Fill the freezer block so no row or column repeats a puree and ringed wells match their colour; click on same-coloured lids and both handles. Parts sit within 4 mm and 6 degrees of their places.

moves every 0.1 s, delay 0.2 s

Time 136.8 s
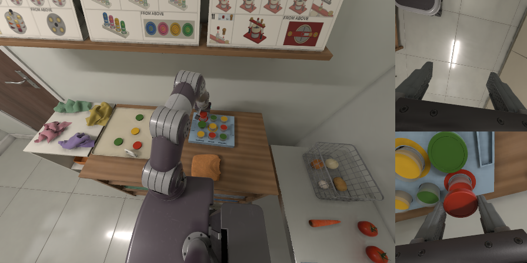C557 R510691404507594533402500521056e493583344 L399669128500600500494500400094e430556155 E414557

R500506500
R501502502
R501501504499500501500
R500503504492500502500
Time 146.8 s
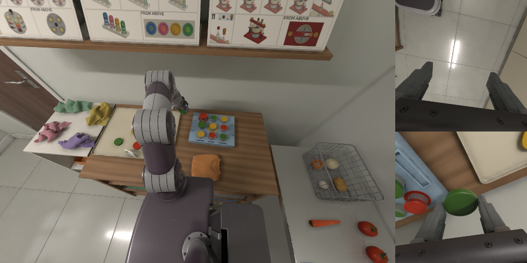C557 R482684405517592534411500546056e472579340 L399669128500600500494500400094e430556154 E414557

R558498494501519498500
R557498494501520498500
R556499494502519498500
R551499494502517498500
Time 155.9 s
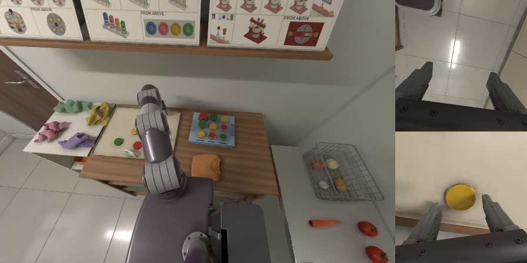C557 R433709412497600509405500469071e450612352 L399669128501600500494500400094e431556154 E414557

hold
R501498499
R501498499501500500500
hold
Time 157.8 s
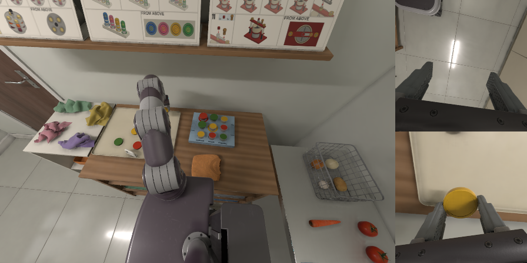C557 R445691411497599512402500480055e456594351 L399669128501600500494500400094e431556154 E414557

R557491493501515500500
R558495493501515500500
R558497492502515499500
R559498492502516499500
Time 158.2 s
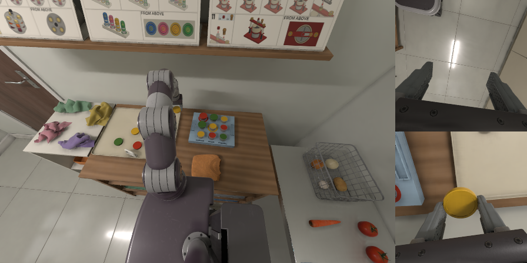C557 R470685408500599515400499503055e471583347 L399669128500600500494500400094e430556154 E414557

R559499492502516499500
R559499492502515499500
R559499492502515499500
R559499492502516498500
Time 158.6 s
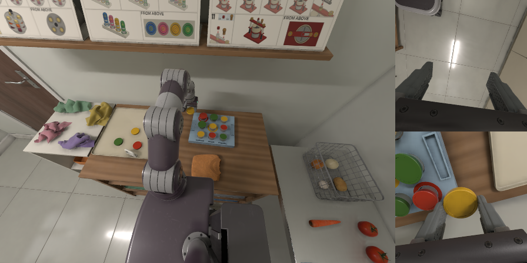C557 R495685405504598518403499525055e484581345 L399669128500600500494500400094e430556154 E414557

R558499492502516498500
R558499493502515498500
R559499492501515498500
R557499492501515498500
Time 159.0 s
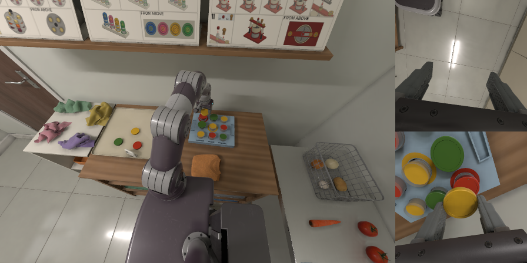C557 R516685403508598519410499544055e493582344 L399669128500600500494500400094e430556154 E414557

R552499492502514498500
R544499493502512499500
R533499495501509499500
R522498497501506499500
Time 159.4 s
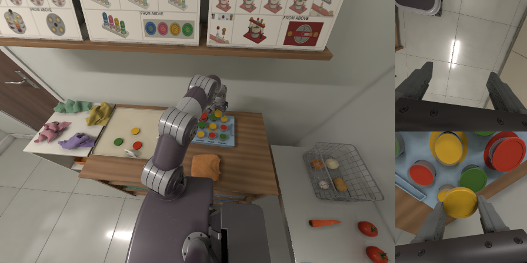C557 R540685400514597518422499563055e506586341 L398669128500600500494500400094e430556154 E414557

R511499498
R503499499500501499500
hold
hold
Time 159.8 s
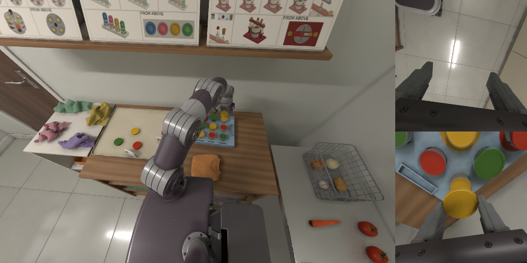C557 R546685399516597518426500567055e509588341 L398669128500600500494500400094e430556154 E414557

hold
hold
hold
R498499500
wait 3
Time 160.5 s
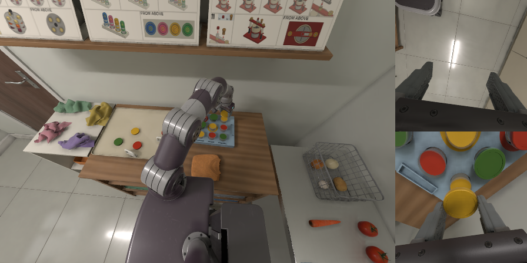C557 R546685399516597518426500567055e508588341 L398669128500600500494500400094e430556154 E414557

R501514500
R501528502
R501529502
R500520501
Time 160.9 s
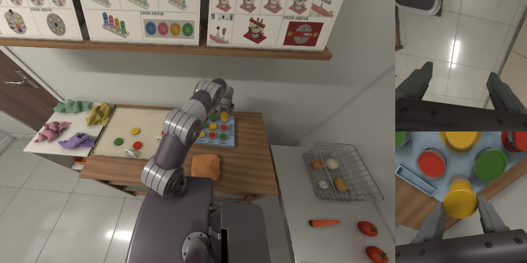C557 R546691400516597518426500567055e509593343 L399669128500600500494500400094e430556155 E414557

R500511499
R500506499
R502502501
R503501503499500501500
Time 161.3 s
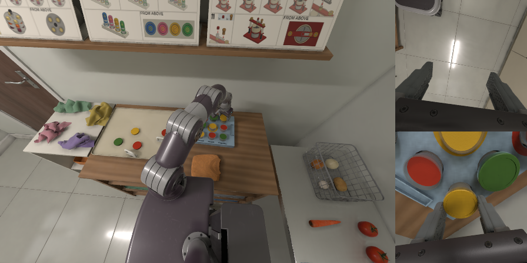C557 R546697400516597518426500567055e510598343 L398669128500600500494500400094e430556154 E414557

R502503503494500505500
R501504501490500509500
R500503499493500507500
hold
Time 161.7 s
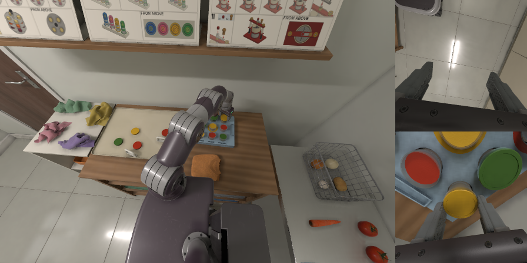C557 R548699401509599510426500567055e512605345 L399669128500600500494500400094e430556154 E414557

R499499499500500500500
hold
hold
R499504499
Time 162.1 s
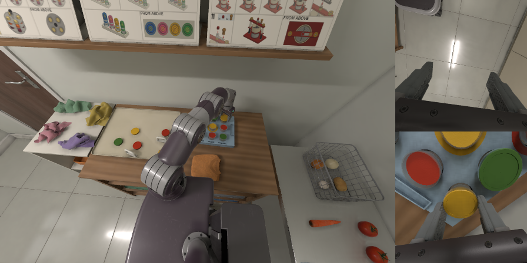C557 R547699401507599508426500567055e512607346 L398669128500600500494500400094e430556154 E414557

R499509498
R499511498
R499513498
R499514498
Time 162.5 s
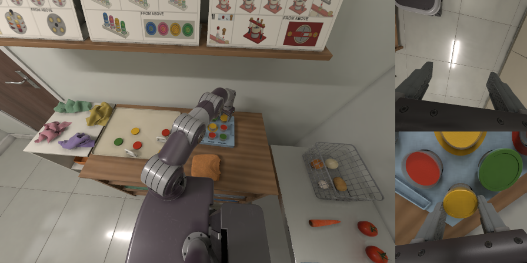C557 R548700402507599509426500567055e513608347 L399670128500600501494501400094e430556155 E414557

R499512498
R499507498
R498501498
R499500498
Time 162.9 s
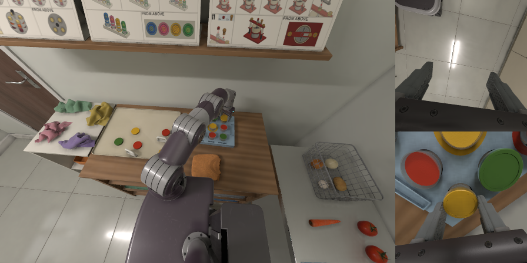C557 R548700402507599509426500567055e513608347 L399670128500600501494501400094e430556155 E414557

R499500498
hold
hold
R499500499499500500510
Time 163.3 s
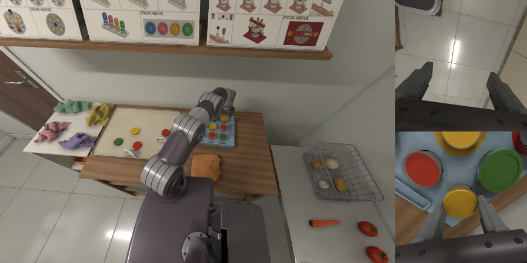C557 R547700401507599508426500567055e512607346 L399669128500600500494500400094e430556155 E414557

R499500499499500500506
hold
hold
hold
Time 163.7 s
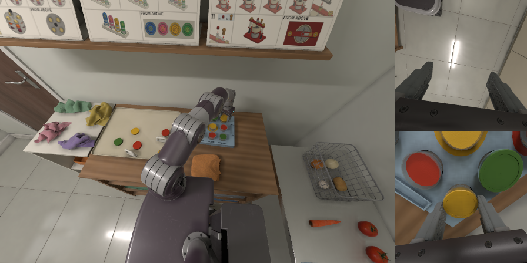C557 R547700401507599508426500567055e512607346 L398669128500600500494500400094e430556154 E414557

hold
R497492499500499500500
R492480498500498500500
R478476497500495501500
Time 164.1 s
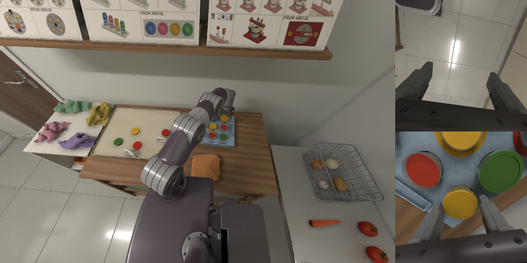C557 R547699400507599507425500567061e512606346 L398669128500600500494500400094e430556154 E414557

R459483495500490501500
R446491493499486501510
R442496492498485500500
R442498493498485501500
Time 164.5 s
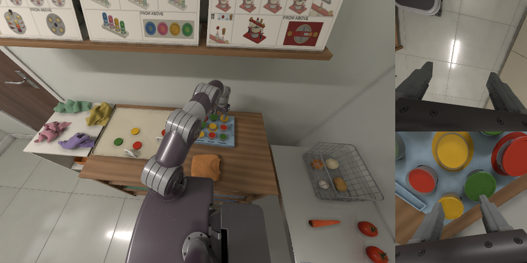C557 R535692399506599508419500559066e507596345 L398669128500600500494500400094e430556155 E414557

R442499493499485501500
R443500493499485501500
R442500492499485501500
R442500492498485501500
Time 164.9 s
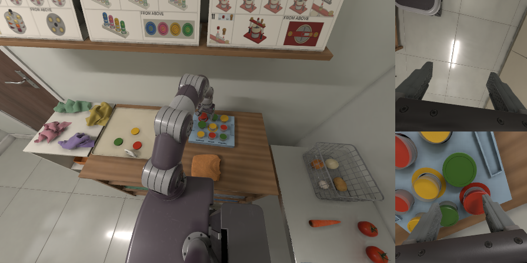C557 R511692397504600508408501540071e495586345 L399669128500600500494500400094e430556154 E414557

R443499492498485501500
R442500492498485501500
R442500493499485501500
R442500493499485501500
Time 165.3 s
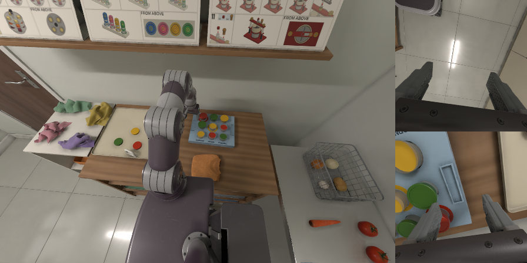C557 R484692393502600506401501516071e479581345 L399669128500600500494500400094e430556154 E414557

R443499492499485501500
R443499492499485501500
R443500492499485501500
R442500492498485501500
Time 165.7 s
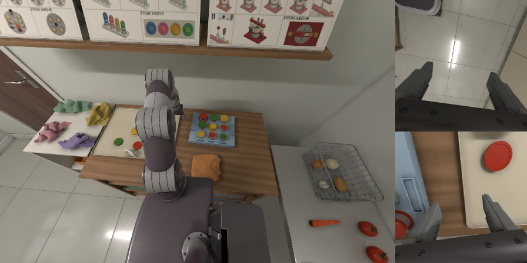C557 R461692390501600505400501494071e465580344 L399669128500600500494500400094e430556154 E414557

R443499492498485501500
R443499492499485501500
R443499493499485501500
R443500493499485500500
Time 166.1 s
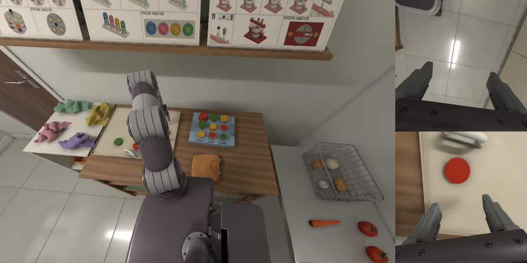C557 R440692388500600503403501475071e455581343 L399669128501600500494500400094e431556154 E414557

R444500492499485500500
R444499492499485500500
R443499492499485501500
R447501493499485501500
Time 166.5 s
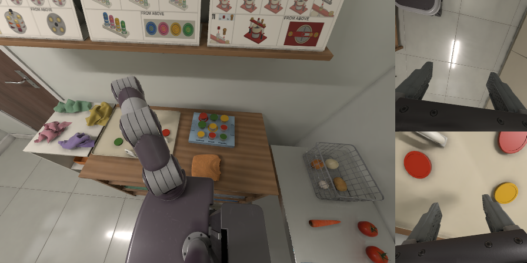C557 R416692385500600501411501455071e441585341 L399669128501600500494500400094e431556154 E414557

R453503493500487501500
R465505495500491501500
R478508497500494500500
R489508498
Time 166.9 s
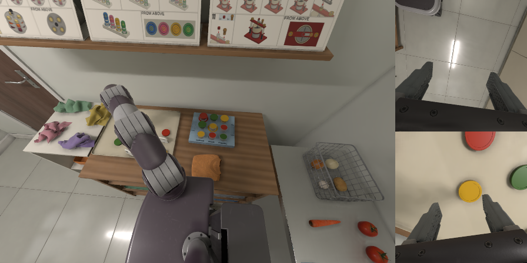C557 R395693382500600500421500438071e429593338 L399669128501600500494500400094e431556154 E414557

R496504499500499501500
hold
hold
hold
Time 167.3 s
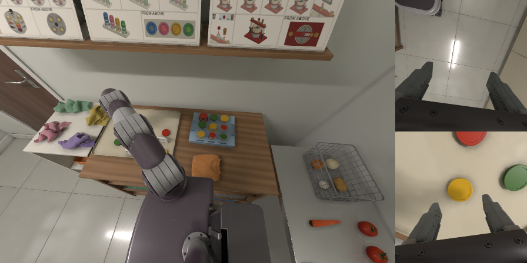C557 R390696382500600500424500435071e426598337 L399669128501600500494500400094e431556154 E414557

hold
hold
R502499500
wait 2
R501499499
hold
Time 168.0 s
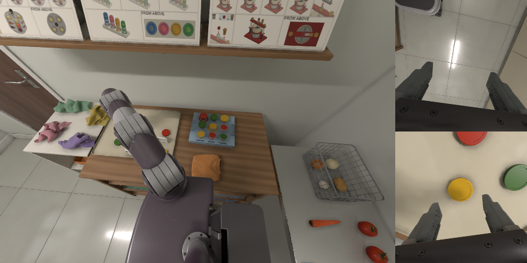C557 R391696382500600500424500435071e426598338 L399669128501600500494500400094e431556154 E414557

R501501499
R501514499
R501529499
R501535499
R500532500
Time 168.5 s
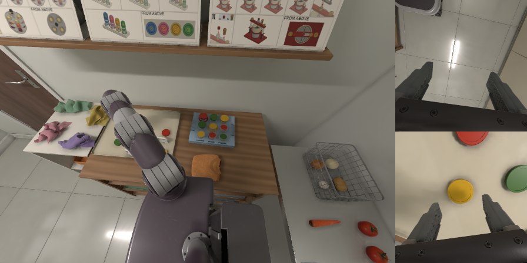C557 R391700382500600500424500435071e426600338 L399669128501600500494500400094e431556155 E414557

R501521500
R501510499501500500473
hold
hold
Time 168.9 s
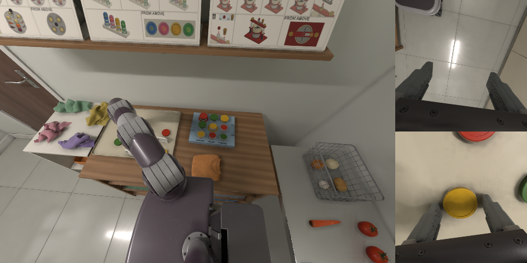C557 R391712382500600500424500435070e425611339 L399669128501600500494500400094e431556154 E414557

hold
hold
R501484500
R504469500
R513457500500504501500
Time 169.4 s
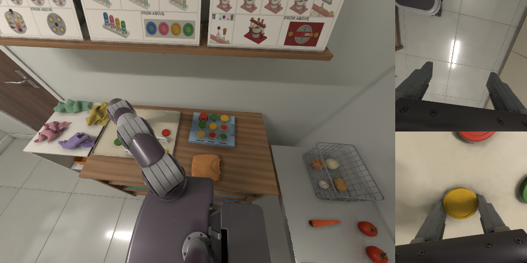C557 R391712381500600500424500435055e425610338 L399669128501600500494500400094e431556154 E414557

R524454499500508501500
R537460500500512500500
R547470500500515500500
R553479501500517500500
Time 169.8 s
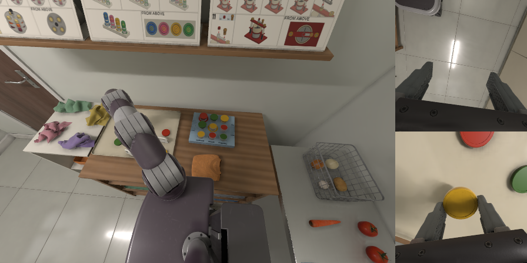C557 R397694382498600502419500441055e431590338 L399669128501600500494500400094e431556155 E414557

R555485501501518500500
R557491501501519500500
R558494501501519500500
R558496501501519500500
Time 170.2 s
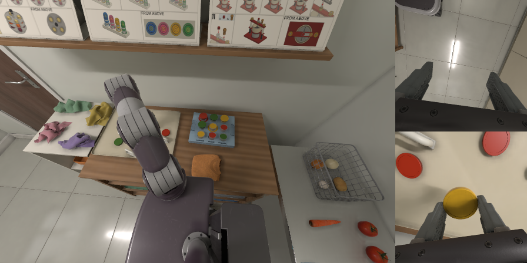C557 R416687382498600503408499460055e440580337 L399669128501600500494500400094e431556155 E414557

R558498501501519499500
R558499501501519499500
R558499501502519499500
R558500500502519499500
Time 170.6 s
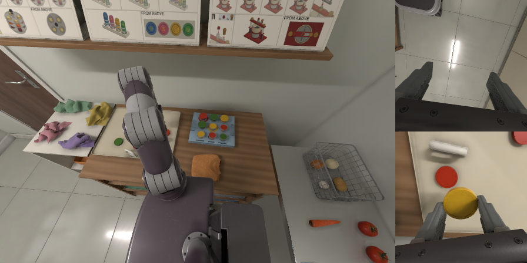C557 R442686383499600506401499490055e457573338 L399669128501600500494500400094e431556155 E414557

R558499500502519499500
R558499500501519499500
R558499501501519499500
R559500501502519499500
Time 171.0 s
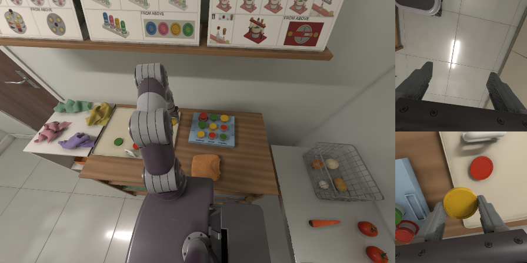C557 R463686383500600508401499514055e467572338 L399669128501600500494500400094e431556154 E414557

R559500501502519498500
R558499500501519498500
R558499500501519498500
R558499500502519498500
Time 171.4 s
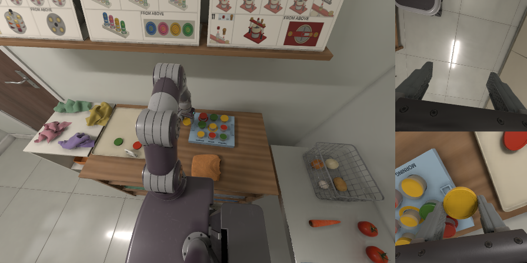C557 R487686384503599510408499540055e480572338 L399669128500600500494500400094e430556154 E414557

R557499500502519498500
R551499500501517498500
R544499500501514498500
R533499500501511498500
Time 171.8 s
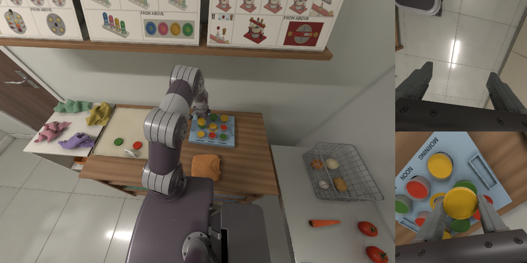C557 R511686384507599510423499564055e492574338 L399669128500600500494500400094e430556154 E414557

R522499500501507499500
R511499500500504499500
R503499499
R500499499
